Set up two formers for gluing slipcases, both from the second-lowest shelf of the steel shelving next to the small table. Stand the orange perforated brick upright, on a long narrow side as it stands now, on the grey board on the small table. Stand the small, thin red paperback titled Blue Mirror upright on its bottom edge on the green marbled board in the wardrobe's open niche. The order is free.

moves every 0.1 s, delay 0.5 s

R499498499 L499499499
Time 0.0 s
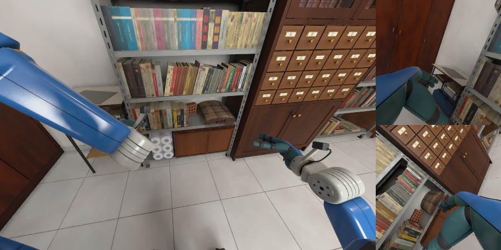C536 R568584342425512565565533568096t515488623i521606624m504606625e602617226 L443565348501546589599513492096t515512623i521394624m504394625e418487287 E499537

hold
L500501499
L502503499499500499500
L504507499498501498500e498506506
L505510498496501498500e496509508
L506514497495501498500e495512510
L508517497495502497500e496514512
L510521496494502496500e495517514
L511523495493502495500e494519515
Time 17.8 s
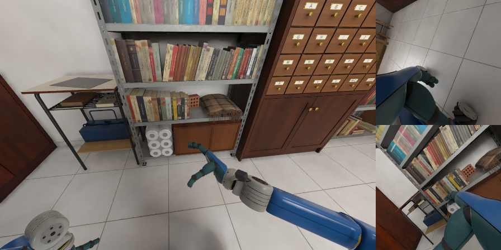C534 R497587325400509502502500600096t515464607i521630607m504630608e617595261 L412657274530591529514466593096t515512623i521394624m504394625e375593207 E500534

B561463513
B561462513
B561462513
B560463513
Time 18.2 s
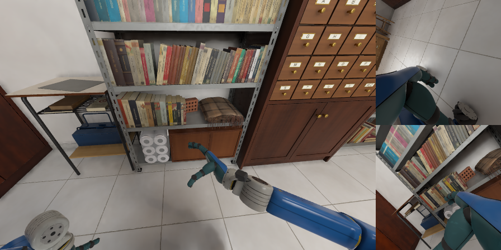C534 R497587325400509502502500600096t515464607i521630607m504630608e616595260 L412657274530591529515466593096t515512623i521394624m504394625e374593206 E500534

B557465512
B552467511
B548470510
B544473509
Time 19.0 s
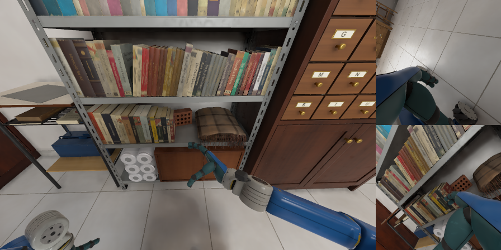C534 R497587325400509502502500600096t515464607i521630607m504630608e616595261 L411657273530591529515466593096t515512623i521394624m504394625e374593206 E500534

B507496502
hold
hold
hold
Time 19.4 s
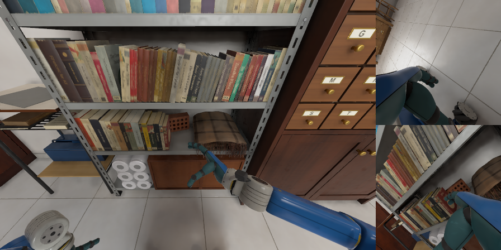C534 R497587325400509502502500600096t515464607i521630607m504630608e616595262 L411656273530591529515466593096t515512623i521394624m504394625e375593207 E500534

hold
R499500511t500503503i500495504m500496503
R498501523t500505504i500494505m500495504
R496503538t500504504m500495504
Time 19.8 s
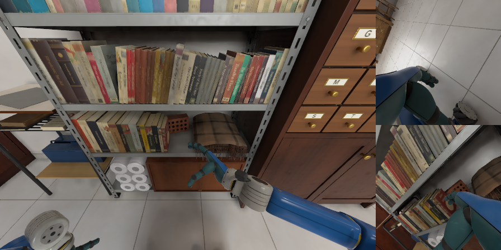C534 R497587325400509502502500600096t515464607i521630607m504630608e617595264 L411657273530591529515466593096t515512623i521394624m504394625e376593208 E500534

R495505547t500503502i500498501m501500500
R494505553t500509505i500493503m500497501
R494505555500501500500t500501501i500499500m500501500
R494505555t500505503i500495503m500497502
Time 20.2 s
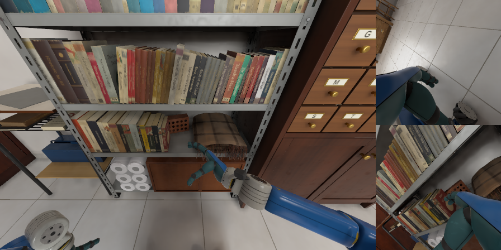C534 R496587327400509502502500600096t515465608i521628609m504628610e617595264 L411657274530591529515466593096t515512623i521394624m504394625e376593208 E500534

R494505554t500510505i500492504m500495502
R493504553t500498499i500503499m500501500
R493503551m500502500
R492502547t500492496
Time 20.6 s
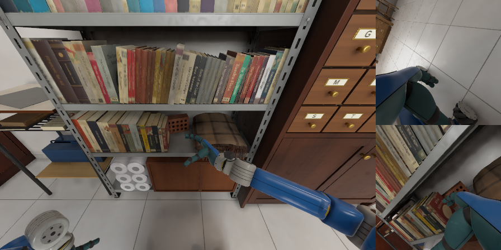C534 R494589346400508502502500600096t515472613i521621613m504625612e612593275 L411657273530591529515466593096t515512623i521394624m504394625e376593208 E500534

R491501542
R493500534
R495499525
R498499513
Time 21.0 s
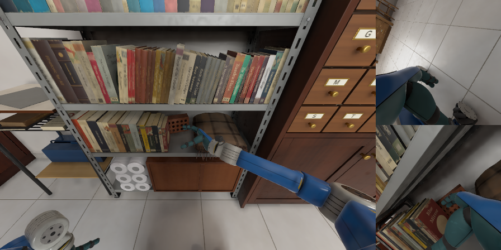C534 R492592367400508502502500600096t515475615i521619615m504623613e604589289 L411657273530591529515466593096t515512623i521394624m504394625e376593208 E500534

hold
hold
hold
R490498501
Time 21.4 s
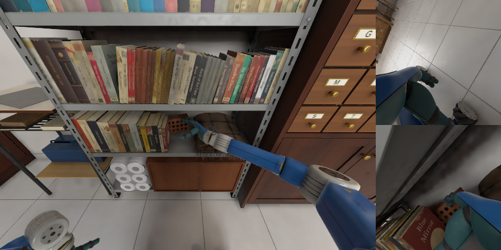C534 R489593383400508502502500600096t515470612i521624612m504625613e595584299 L411657273530591529515466593096t515512623i521394624m504394625e376593208 E500534

R479498503
R471498504
R472499503500501500500
R475499502
R479499500
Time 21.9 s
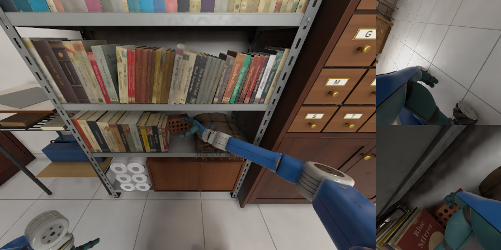C534 R488593385400509503503500600096t515470612i521624612m504625613e593582301 L411657273530591529515466593096t515512623i521394624m504394625e376593208 E500534

R484498500
R486498499
R492498499
hold
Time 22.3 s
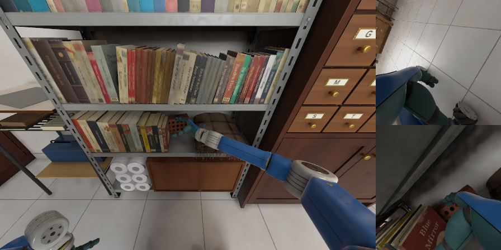C534 R479593387400509503503500600096t515470612i521624612m504625613e586584305 L411657273530591529515466593096t515512623i521394624m504394625e376593208 E500534

hold
R501498500t500504503i500494505m500494505
Rt500510507i500488509m500487509
Rt500511507i500487509m500487509
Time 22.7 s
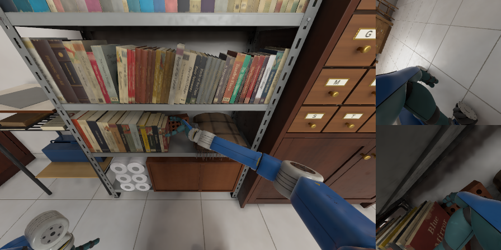C534 R472593387400509503503500600096t515470612i521624612m504625613e580586306 L411657273530591529515466593096t515512623i521394624m504394625e376593208 E500534

Ri500485508m500487507
Rt500505502i500491504m500488504
Rt500502501i500498501m500494502
Rt500496497i500498501m500501500
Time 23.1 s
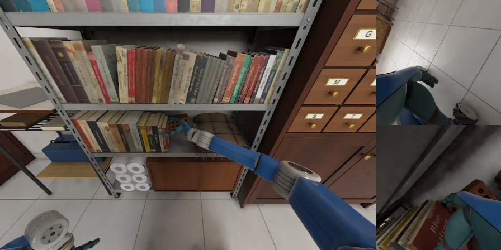C534 R471593387400509503503500600096t515471613i521621615m504622616e579587306 L411657273530591529515466593096t515512623i521394624m504394625e376593208 E500534

Rt500502500i500494502m499500500
Rt500509502i500489503m500497500
Rt500513505i500487504m500494501
Rt500512504
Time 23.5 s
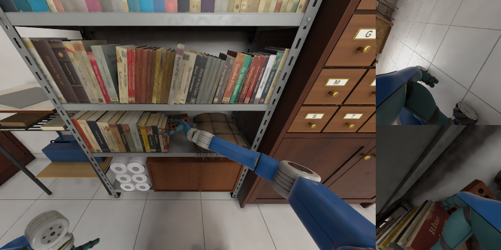C534 R471593387400509503503500600096t515480619i521608623m504607625e579587306 L411657273530591529515466593096t515512623i521394624m504394625e376593208 E500534

Rt500511503i499486504m500493501
hold
Ri499484504
hold
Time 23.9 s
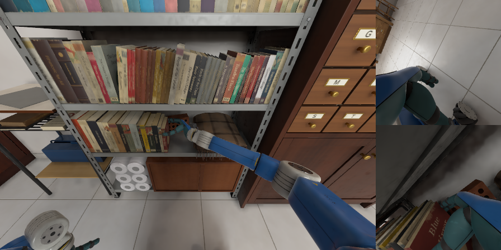C534 R471593387400509503503500600096t515481619i521607624m504606625e579587306 L411657273530591529515466593096t515512623i521394624m504394625e376593208 E500534

hold
R506493499
R513488498500499500500t499508501
R525485496
R532485491
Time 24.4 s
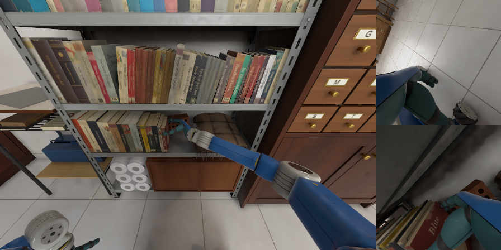C534 R471593387400509503503500600096t516483620i521608623m504607625e579587306 L411657273530591529515466593096t515512623i521394624m504394625e376593208 E500534

R536489483500501500500
R533491472500503500500
R524494459500505501500
R515496449500507502500
R510497443500508502500e514546455
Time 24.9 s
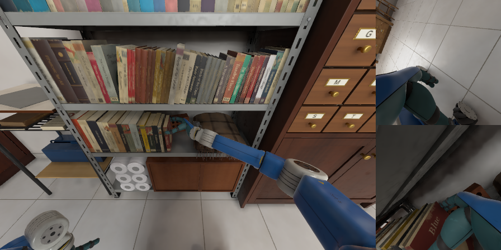C534 R475590386400509503503500600096t515483620i521607623m504606625e584584306 L411657273530591529514466593096t515512623i521394624m504394625e376593207 E500534

R509497441501508502500e509543454
R509497442501508502500e506539453
R509497443501508503500e501538452
R508497446500507503500
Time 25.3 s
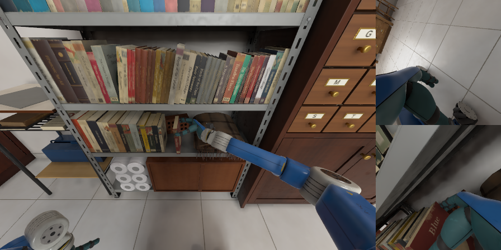C534 R487587377401509507507500600096t515483620i521607623m504606625e597587297 L411657273530591529515466593096t515512623i521394624m504394625e376593208 E500534

R507497449500507502500
R505498460500505502500
R504498473501504501500
R502498486
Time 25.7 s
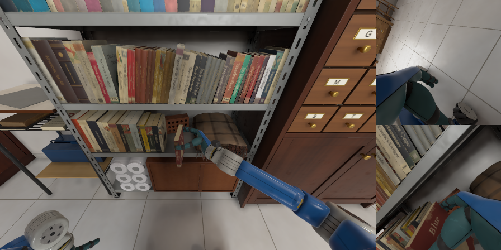C534 R491587355402507518518500598096t515483620i521607623m504606625e601603279 L411657273530591529514466593096t515512623i521394624m504394625e376593208 E500534

Rt499507502i500484504
hold
hold
hold
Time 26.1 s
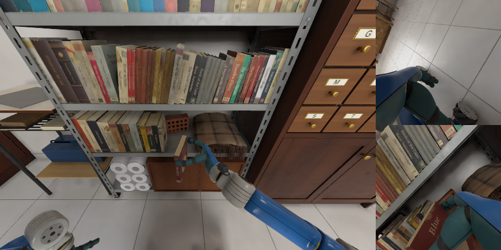C534 R494586337404505527527500596096t515483620i521607623m504606625e600615262 L411656273530591529515466593096t515512623i521394624m504394625e376593208 E500534

hold
B499505505
B496514513
Rt501508502i500486504 B493525522
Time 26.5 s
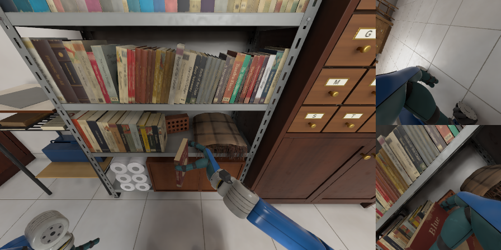C534 R494586333404504529529500596096t514482619i521606624m504606625e599617258 L411657273530591529515466593096t515512623i521394624m504394625e376593208 E500534

R496498499500500500500 B490535531
B487543540
B484551547
B481557553
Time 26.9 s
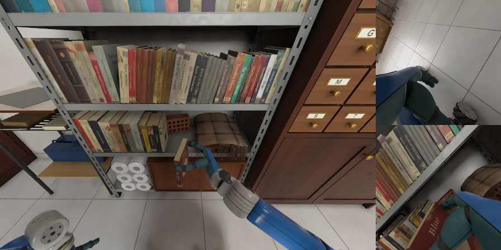C534 R494586333404504529529500596096t514482619i521606624m504606625e599617258 L411656273529591529515466593096t515512623i521394624m504394625e376593208 E500534

B479562558
Rt502507502i499485504 B478564560
B478565561
B478565561
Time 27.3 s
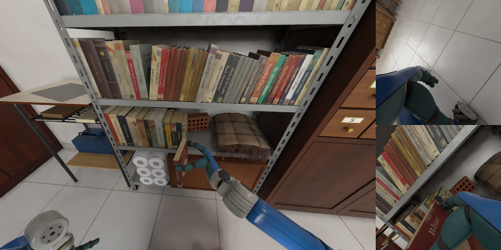C534 R494586333404504528528500596096t514482619i521607624m504606625e601617257 L411656273530591529515466593096t515512623i521394624m504394625e378593210 E500534

B479564560
B480560556
B482555551
B484548545
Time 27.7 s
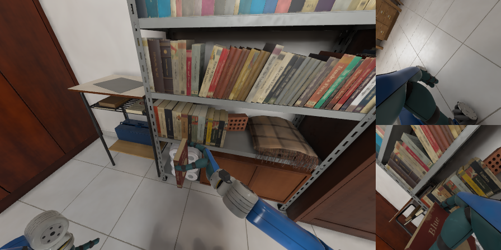C534 R494586333404504529529500596096t515482619i521606624m504605625e603617257 L411656273530591529514466593096t515512623i521394624m504394625e379593211 E500534

R503498499 B487541538
B490532530
B494522520
B497511511
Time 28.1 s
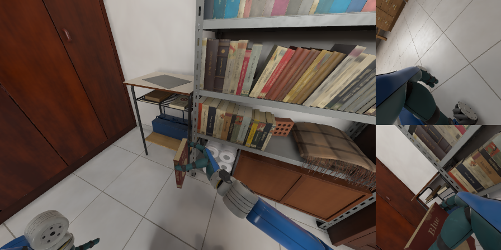C534 R494586333404504529529500596096t516481619i521606624m504605625e603617257 L412657273530591529514466593096t515512623i521394624m504394625e379593211 E500534

B500505505
B503505506
Rt499507502m501494502 B507511510
B511518516
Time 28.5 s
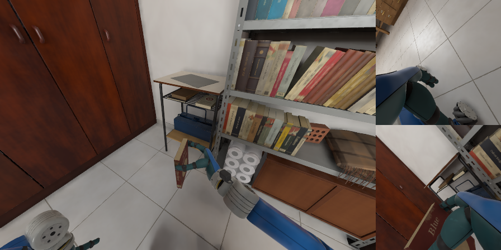C534 R495586333404504529529500596096t516481619i521606624m504605625e602617257 L412657273530591529514466593096t515512623i521394624m504394625e379593209 E500534

B514524523
B517529529
B519534533
B522540538
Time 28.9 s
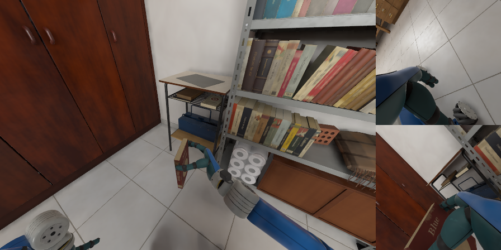C534 R495586333404503529529500596096t516481619i521606624m503605625e599617257 L411656274529591529515466593096t515512623i521394624m504394625e376593208 E500534

B525545543
B527549547
B529552551
B531557555
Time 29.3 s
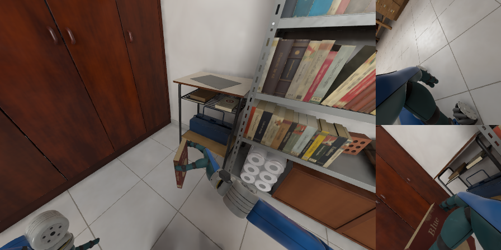C534 R494586333404503529529500596096t515481619i521606624m504605626e601617256 L411656273530591529515466593096t515512623i521394624m504394625e377593208 E500534

B532559557
B533563560
B534565562
B535566563
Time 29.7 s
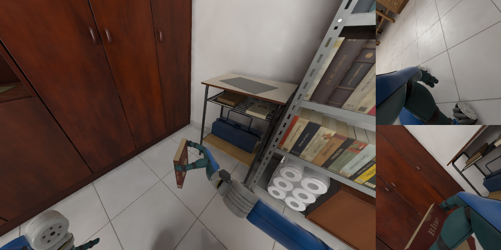C534 R494586333404504529529500596096t514481619i521606624m504605626e602617254 L411656273530591529515466593096t515512623i521394624m504394625e378593208 E500534

B535566563
Rt501507501m500494500 B535567564
B535566563
B535565562
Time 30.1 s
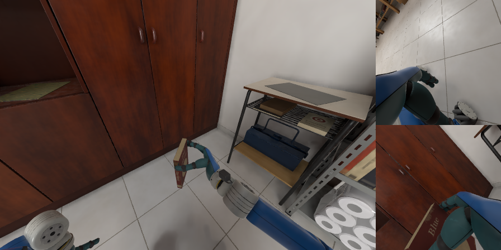C534 R494586333404503529529500596096t514481619i521606624m504605626e603617254 L411656273530591529515466593096t515512623i521394624m504394625e379593208 E500534

B534564562
B533562560
B532559557
B530555553
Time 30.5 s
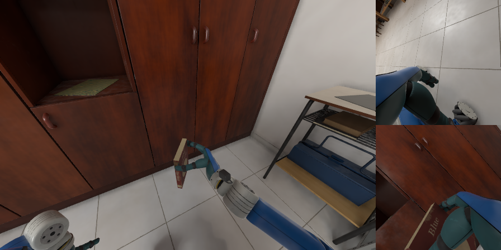C534 R494586333404504529529500596096t515481619i521605624m504605626e603617254 L411656273530591529515466593096t515512623i521394624m504394625e379593208 E500534

B528552550
B526547546
B524543542
B521538537
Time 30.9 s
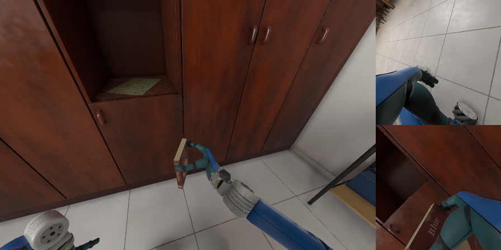C534 R494586333404504529529500596096t515481618i521605624m503604626e603617254 L411657273530591529514466593096t515512623i521394624m504394625e379593208 E500534

B518533532
B516528527
B513522522
B509516516
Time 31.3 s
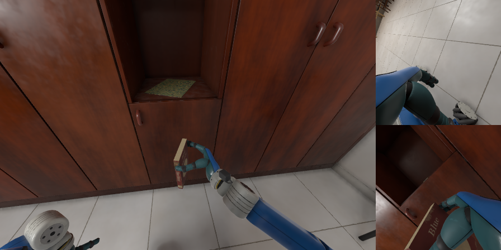C534 R495586333404504529529500596096t515481618i521605624m503604626e602617255 L412657273530591529514466593096t515512623i521394624m504394625e379593208 E500534

B506510510
hold
hold
hold
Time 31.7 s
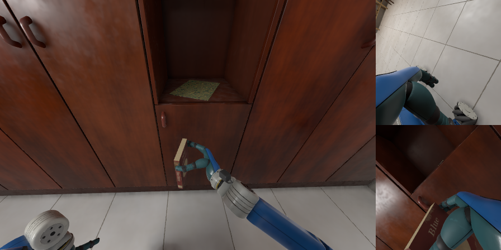C534 R495586333404504529529500596096t515481618i521605624m503604626e601617256 L412657273530591529514466593096t515512623i521394624m504394625e378593208 E500534

hold
hold
hold
hold
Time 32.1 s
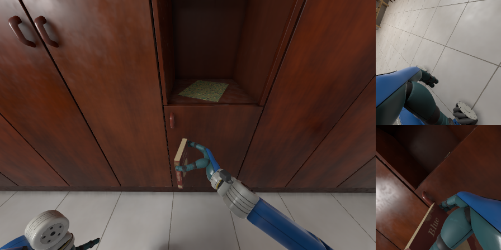C534 R495586333404504529529500596096t515481618i521605624m503604626e600617258 L412657273530591529515466593096t515512623i521394624m504394625e377593208 E500534

R501488505500501501500
R501477511
R502463518501502502500
R504455520501503502500e497483538
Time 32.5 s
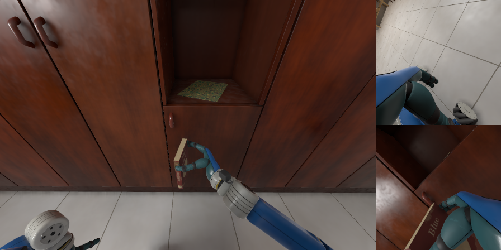C534 R494586333404504529529500596096t515481618i521605624m503604626e599617258 L411657273530591529515466593096t515512623i521394624m504394625e376593208 E500534

R509449519501503502500e502477538
R515446514501503502500e508471534
R521446509e515467527
R525446504e520463521
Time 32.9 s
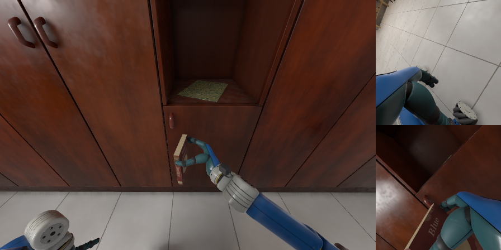C534 R494581336404503529529501596096t515481618i521605624m503604626e599616261 L411657273530591529515466593096t515512623i521394624m504394625e376593208 E500534

R527448502501501501500e522461516
R528447501
R527448501
R527447501500501501500
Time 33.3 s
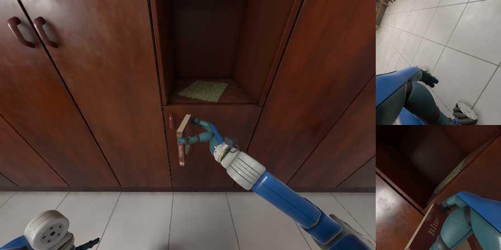C534 R499561343406500533533500594096t515481618i521605624m503604626e599608275 L411657273530591529515466593096t515512623i521394624m504394625e376593208 E500534

R527447501500502501500e520459503
R527448502
R526451510501503500500
R524456520501504501500
